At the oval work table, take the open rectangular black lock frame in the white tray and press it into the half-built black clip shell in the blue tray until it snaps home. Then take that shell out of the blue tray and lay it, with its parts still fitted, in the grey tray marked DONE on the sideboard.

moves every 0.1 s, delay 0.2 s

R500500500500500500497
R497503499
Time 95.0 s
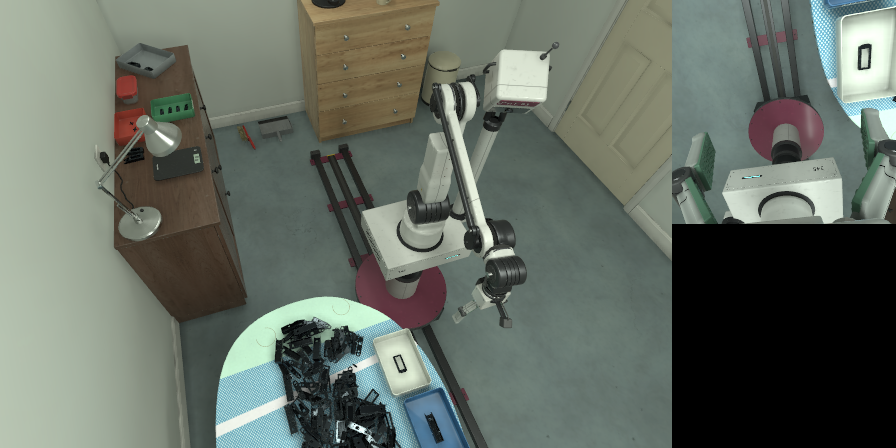C554 R604781376500600500405500469126e584685497

R492508498500500500487
R482517495
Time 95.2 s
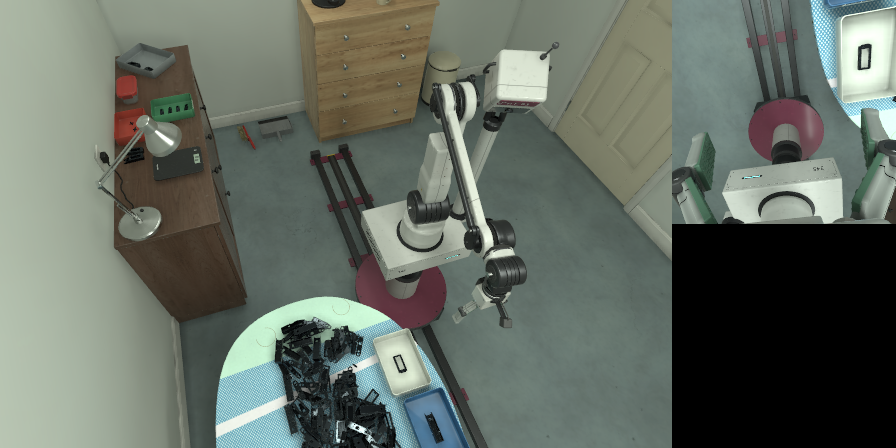C554 R604781376500600500405500469124e584685497

R471528491500500500486
R462537488
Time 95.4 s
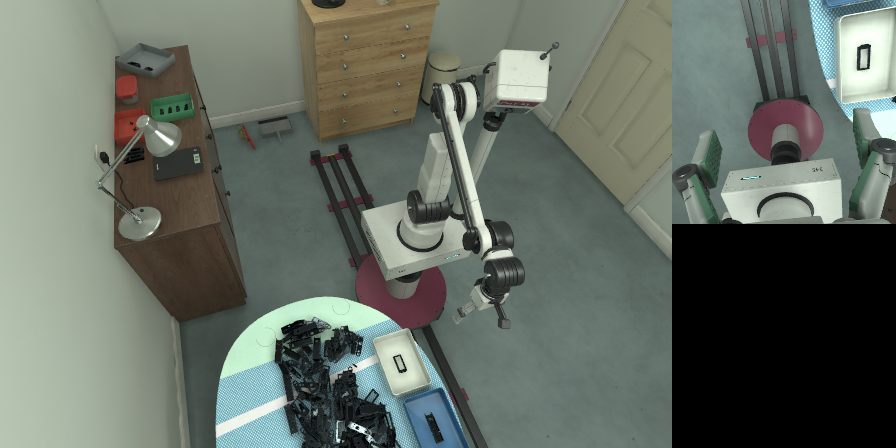C554 R603783376500600500405500469113e585685496

R456542487500500500487
R453544487
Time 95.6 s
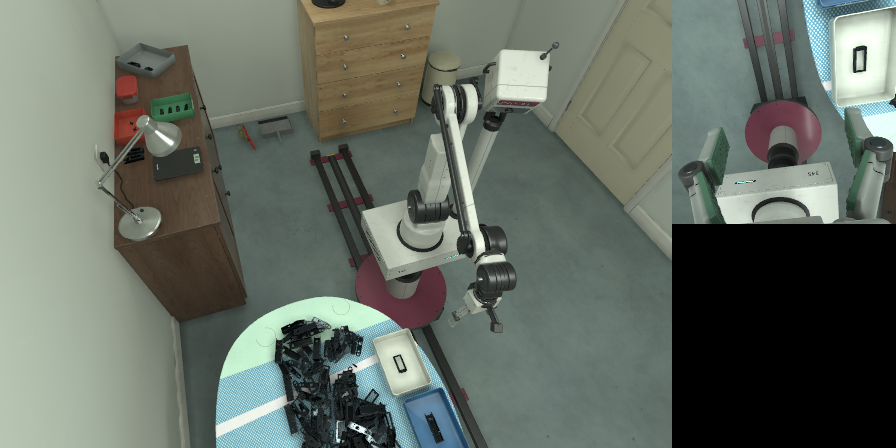C554 R598788374500600500405500469103e585685494

R452545487500500501486
R452546486
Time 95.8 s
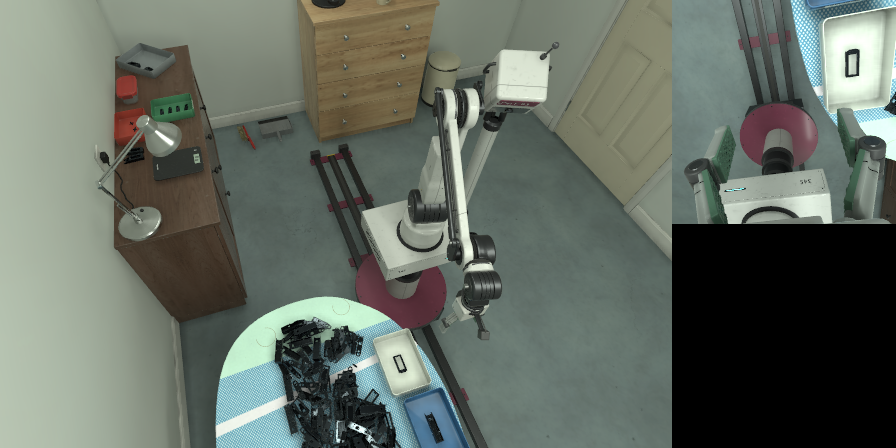C554 R591795372501600500405501469094e586685490

R452546486500500501486
R452546486
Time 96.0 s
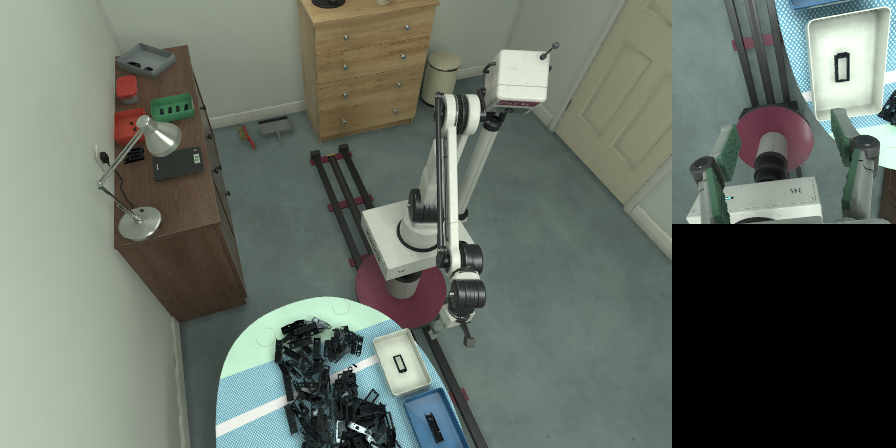C554 R583802370500600500405500469083e585685484

R452546486500500500486
R455548487
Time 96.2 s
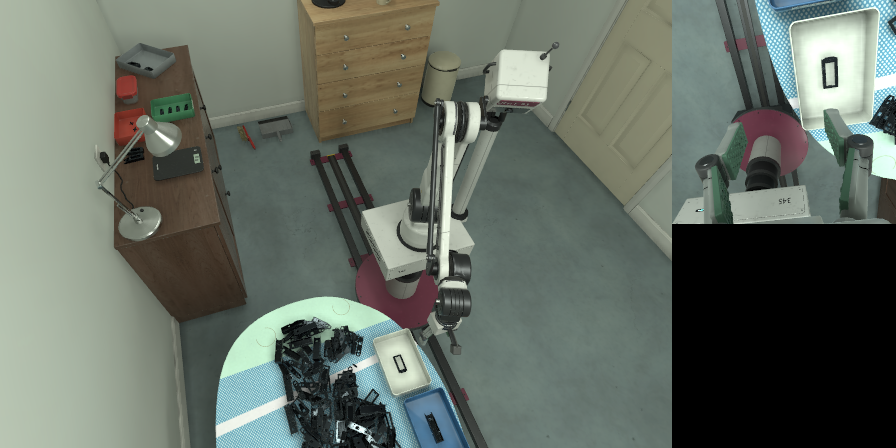C554 R575810367500600500405500469073e585686476

R458551488500500501486
R466554490
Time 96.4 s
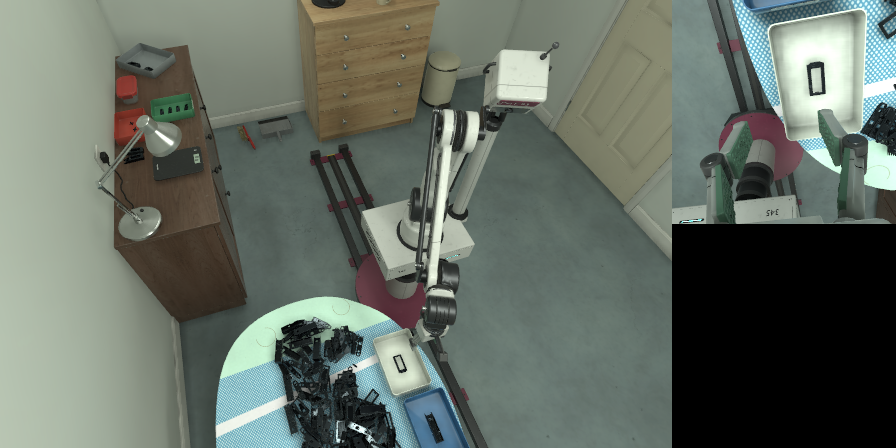C554 R568817365501600500405501469062e583687469

R475557493500500501494
R485551496
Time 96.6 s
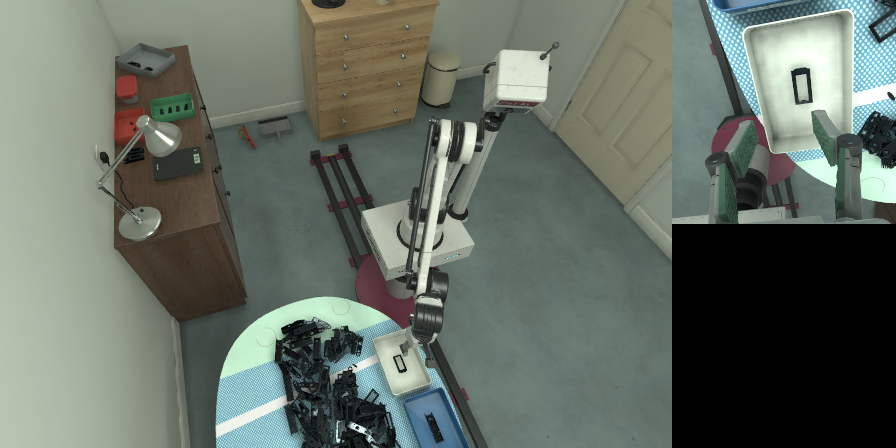C554 R561826363501600500405500469052e580689460

R492540498
R497525499
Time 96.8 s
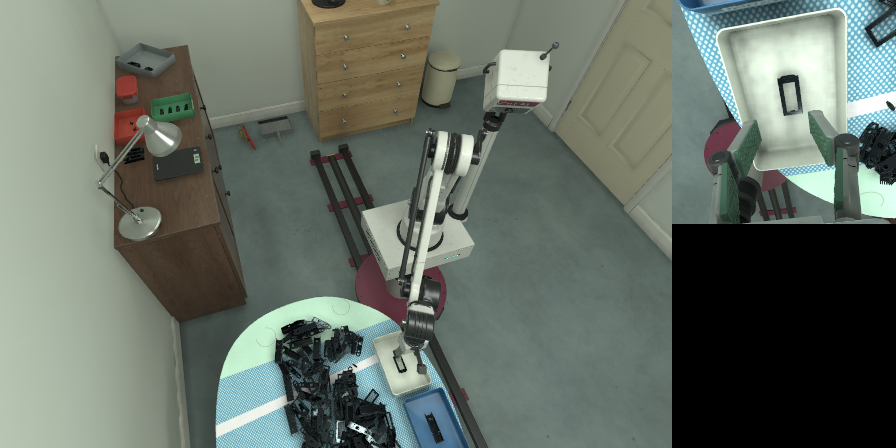C554 R557835362500600500405500469050e577692452

R499513500
hold
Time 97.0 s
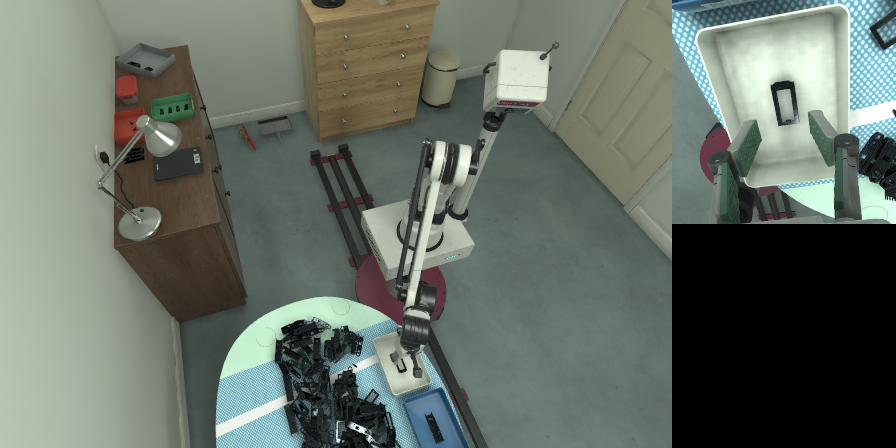C554 R556841361500600500405500469050e575695445

hold
hold
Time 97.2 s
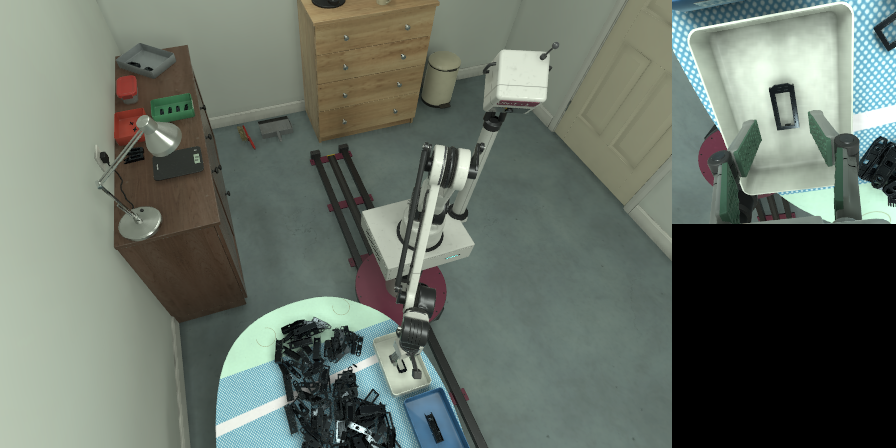C554 R556843361500600500405500469050e575696443

R500502500
R500508500
R499516500500501500500
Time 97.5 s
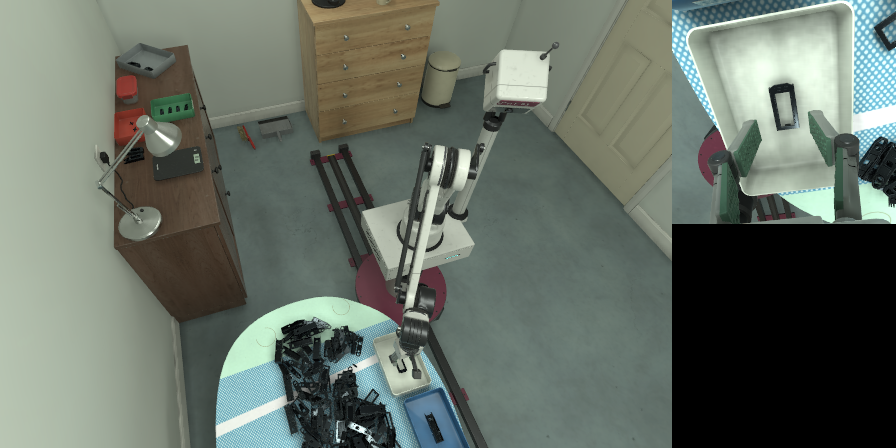C554 R556844361500600500405500469050e574696442

R499526501
R499531501
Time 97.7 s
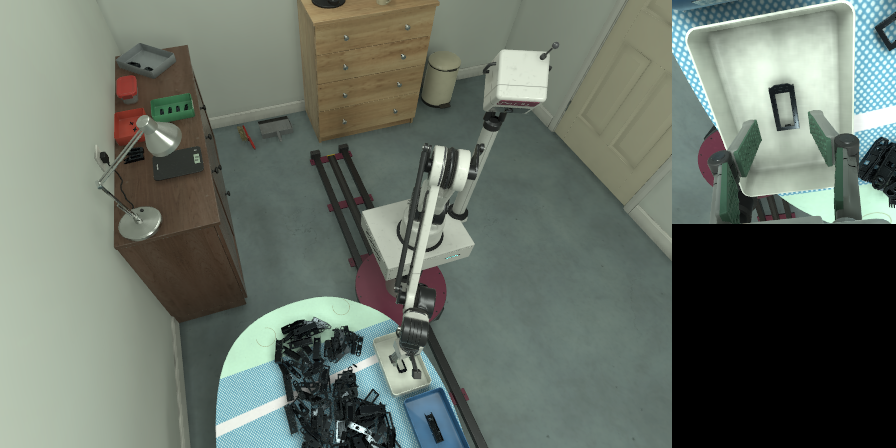C554 R556844361500600500405500469050e574697442

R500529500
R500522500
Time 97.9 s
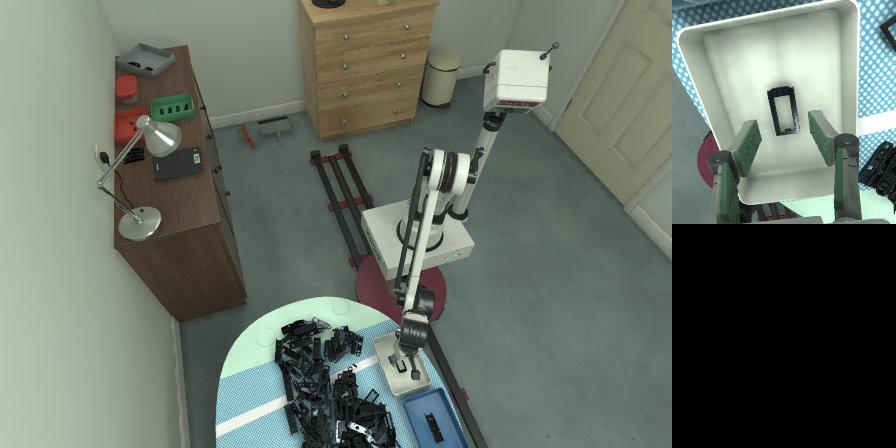C554 R555848362500600500405500470050e574698439

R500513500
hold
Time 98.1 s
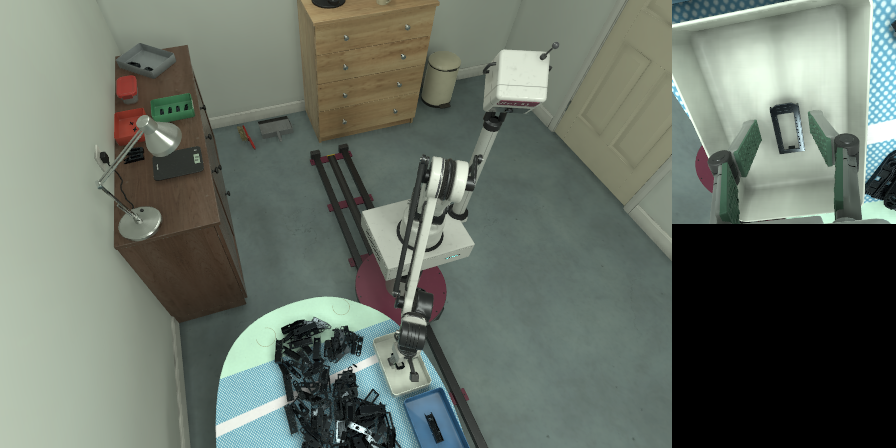C554 R555853362500600500405500470050e572701435

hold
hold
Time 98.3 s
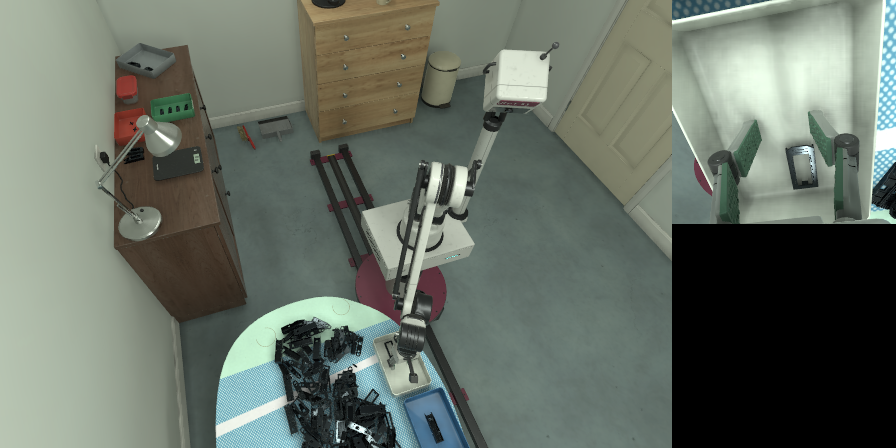C554 R555856362500600500405500470050e572702432

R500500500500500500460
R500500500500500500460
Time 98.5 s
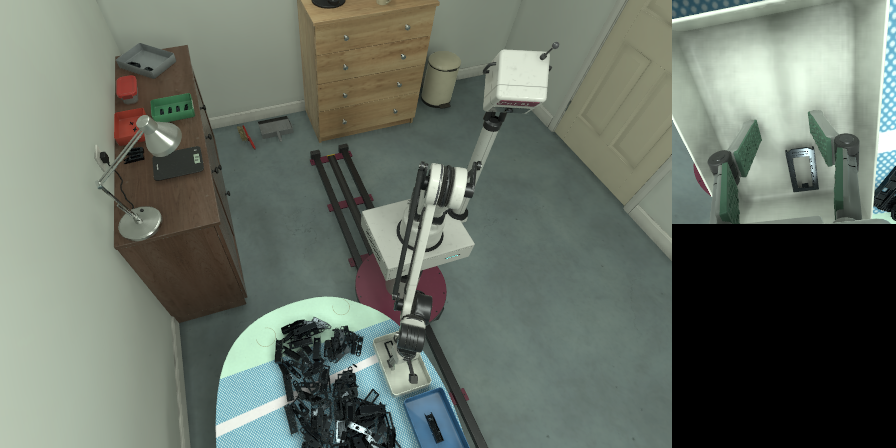C554 R555856362500600500405500470050e572703432

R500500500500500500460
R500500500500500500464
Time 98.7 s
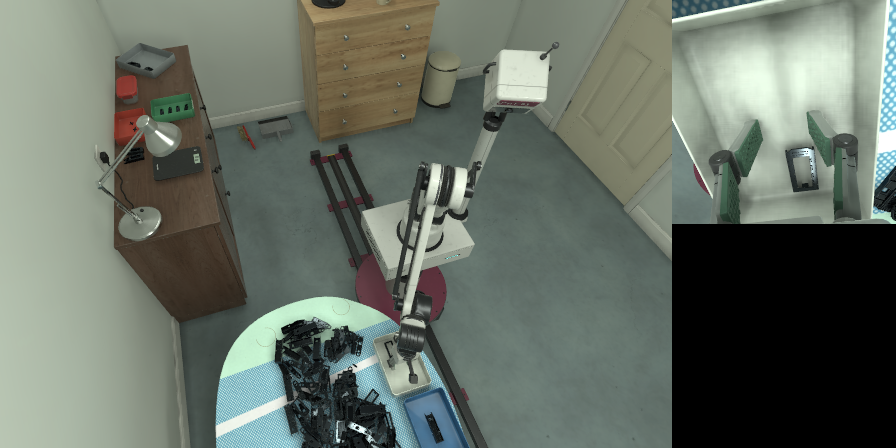C554 R555857362500600500405500470042e572703432

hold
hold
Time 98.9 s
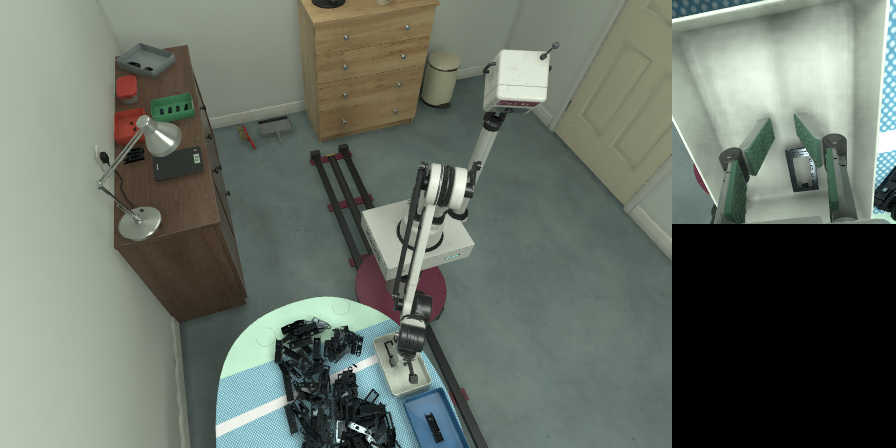C554 R555857362500600500405500470016e572703432

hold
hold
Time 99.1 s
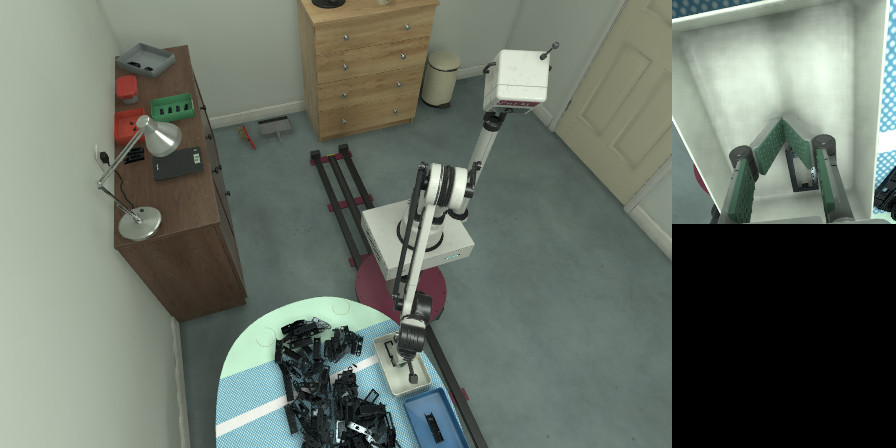C554 R555857362500600500405500470000e572703432

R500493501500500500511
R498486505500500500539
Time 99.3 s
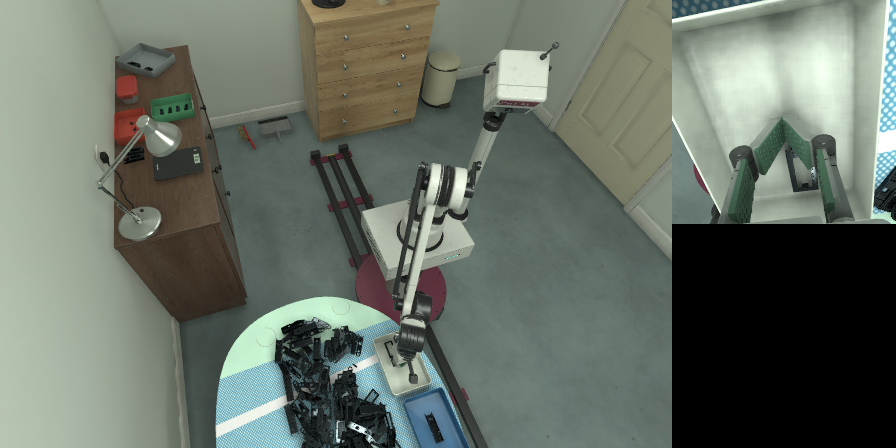C554 R555857362500600500405500470000e572703432

R490484519
R482488532500500500540
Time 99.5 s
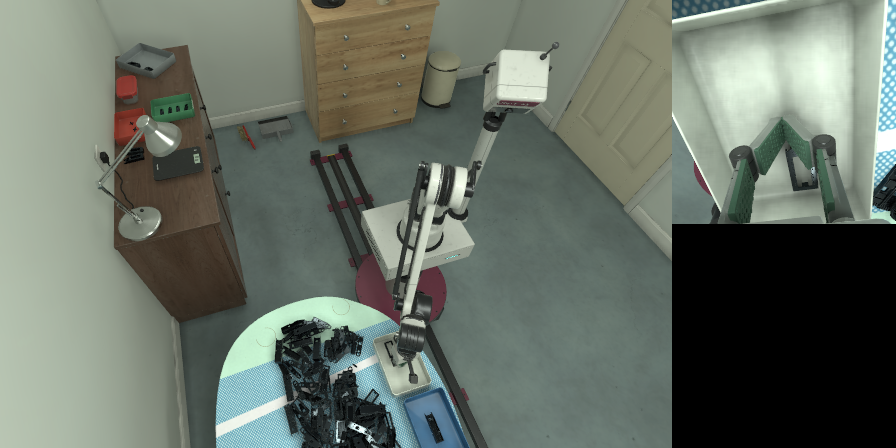C554 R555856362500600500405500470000e572702432

R480494536500500500533
R483497530
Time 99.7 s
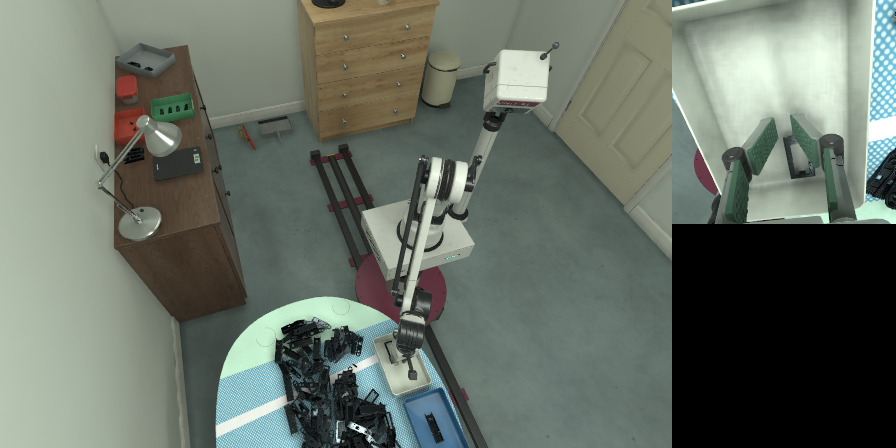C554 R554853365500600500405500470023e572700435

R490499519
R495500509
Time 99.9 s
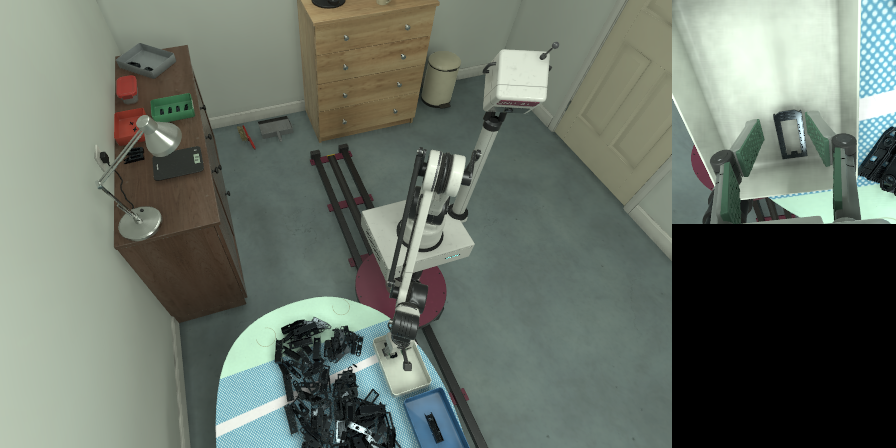C554 R550852371500600500405500470050e571698439

hold
hold
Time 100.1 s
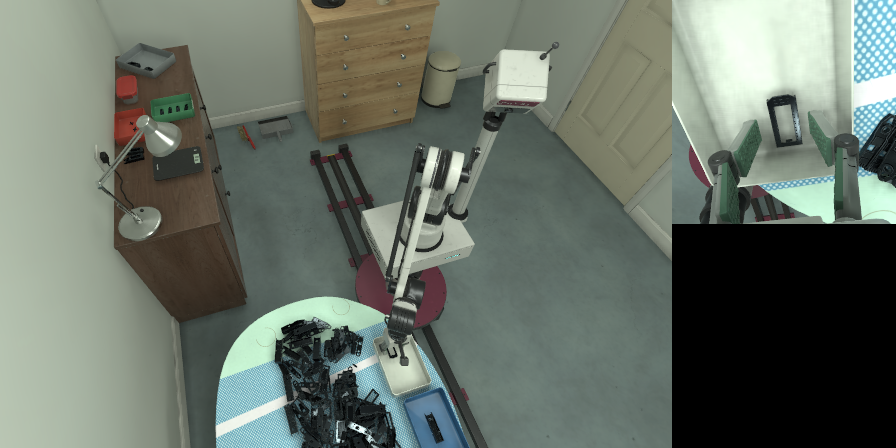C554 R549852374500600500405500470049e570697441

hold
R500505500
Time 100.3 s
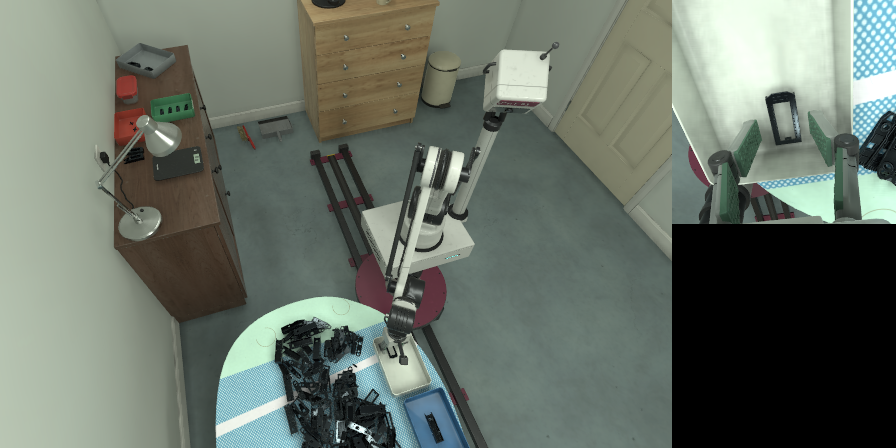C554 R548852374500600500405500470049e570697442

R500511500
R500514500
R500513500
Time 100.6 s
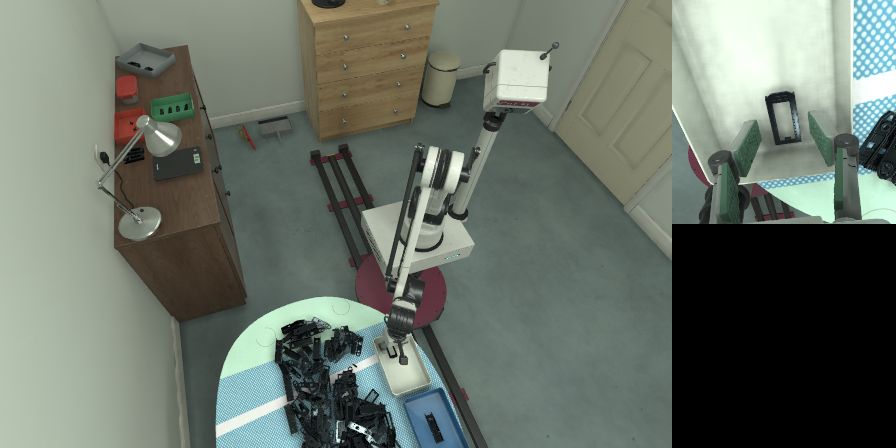C554 R548852374500600500405500470049e570697441

R500509500
hold
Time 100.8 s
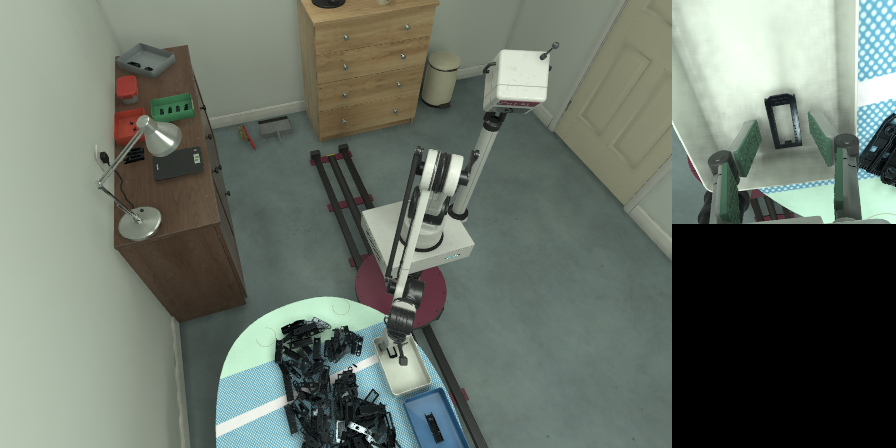C554 R548854374500600500405500470049e569699439

hold
hold
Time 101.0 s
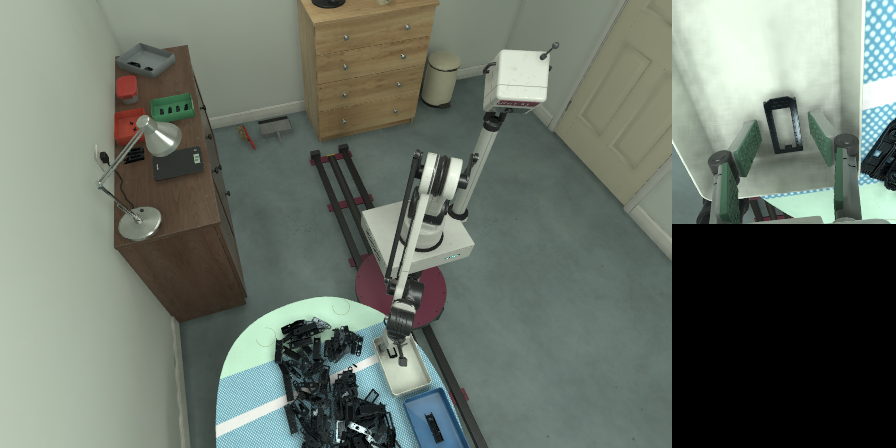C554 R548856374500600500405500470049e569700438

R500500500500500500460
R500500500500500500460
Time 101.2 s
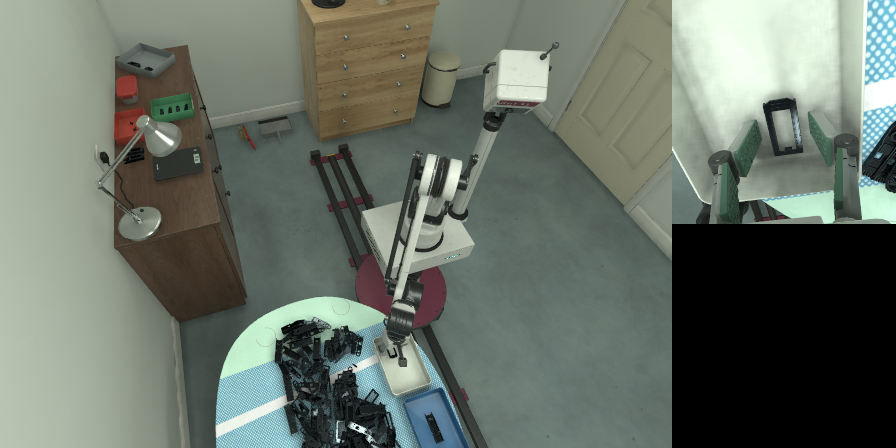C554 R548857374500600500405500470049e569700437

R500500500500500500460
R500500500500500500465
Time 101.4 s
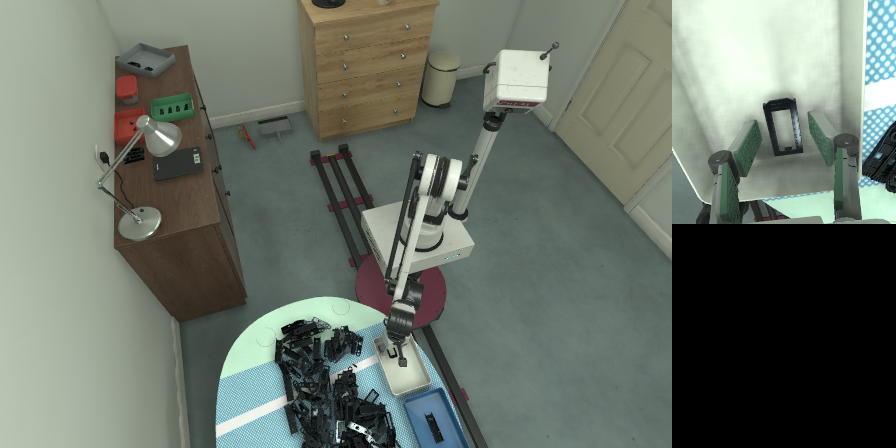C554 R548857374500600500405500470046e569700437

hold
hold
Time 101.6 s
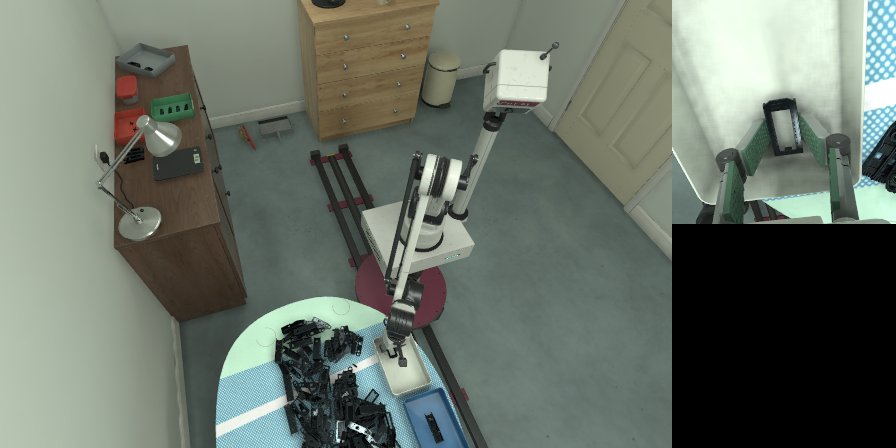C554 R548857374500600500405500470031e569700437

hold
hold
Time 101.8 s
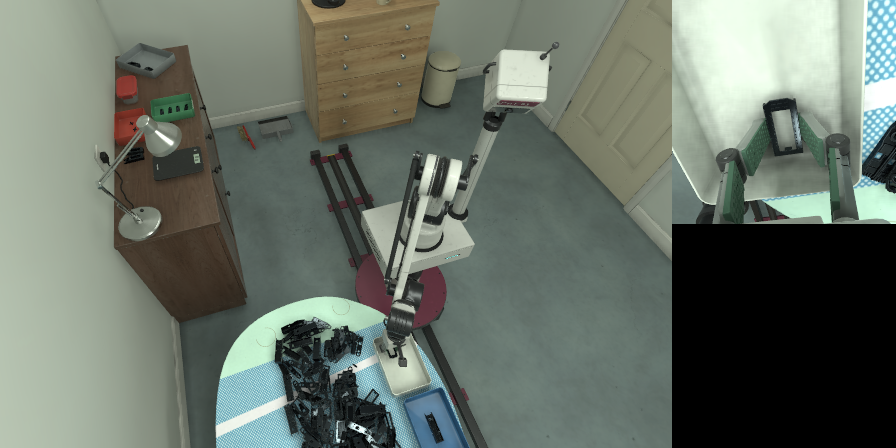C554 R548857374500600500405500470030e569700437

R500492500
R500481499
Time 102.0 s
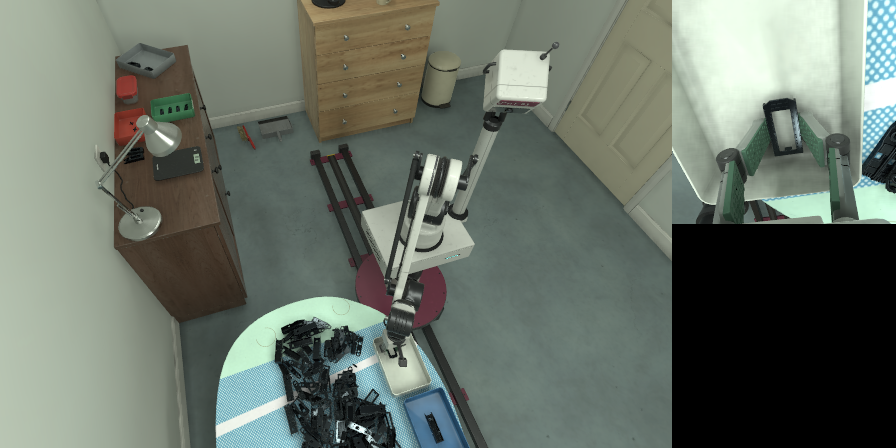C554 R548857374500600500405500470030e569700437

R502465495
R506454487500500499500
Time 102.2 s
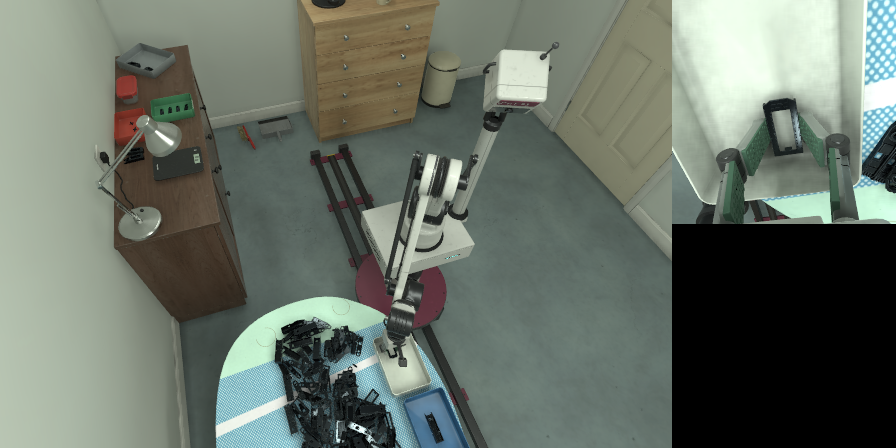C554 R548856374500600500405500470030e569700438

R514460469500500498500
R521474452501500497500
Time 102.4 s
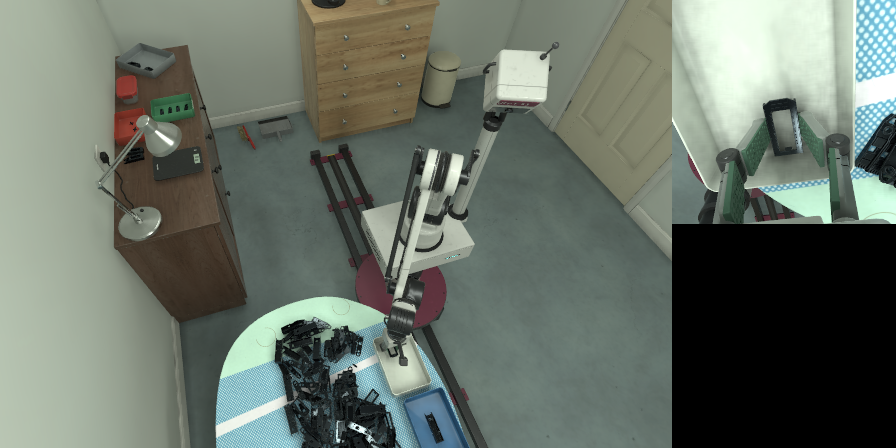C554 R548851374500600500405500470030e570697442

R526488438501500496500
R528496433501500496500
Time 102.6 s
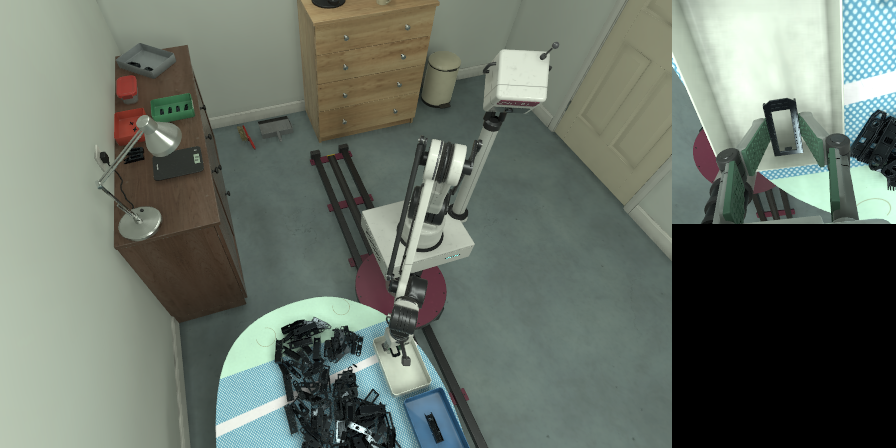C554 R550844370501600500405501470030e572695447

R529499432501500495500
R530500432501500495500
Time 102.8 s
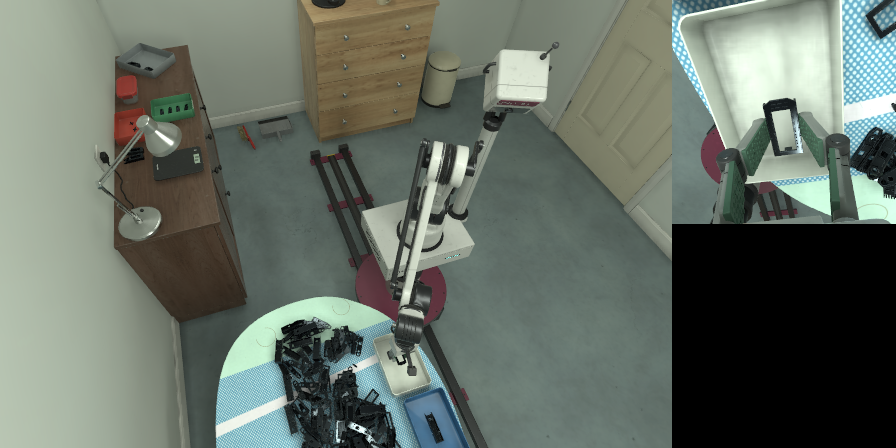C554 R554841361502600502405503470030e574696443

R529500432501500495500
R529500432500500495500
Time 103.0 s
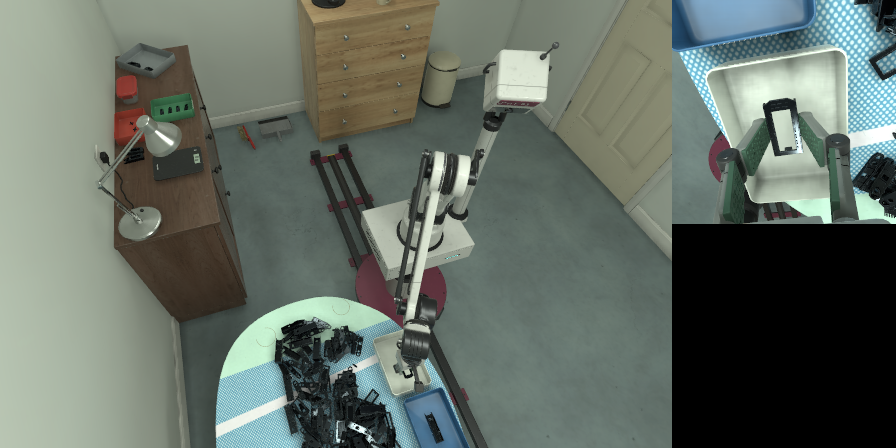C554 R559841350505600502405505470030e574699437

R529500431500500495500
R529502432500500495500
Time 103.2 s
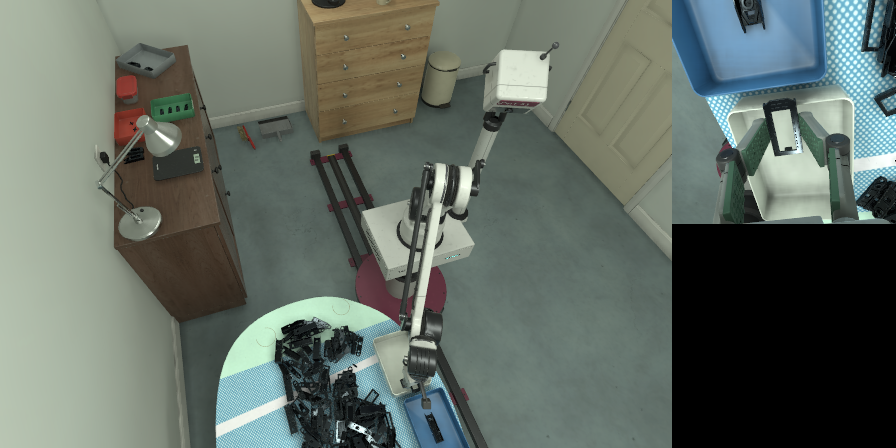C554 R563841339507600504405508470030e575703430

R527509437501500496500
R524517445500500496500
